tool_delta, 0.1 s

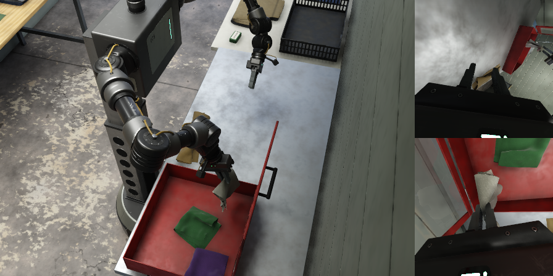R 34 1335 905, 34 93 -12, -88 36 30, 8. L 173 1412 1488, -25 64 -72, -21 -77 -61, 37. Base. Camera 1545, -2 77 64, 100 3 0

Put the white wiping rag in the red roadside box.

R500511531502500500498 L500499500 B500500500
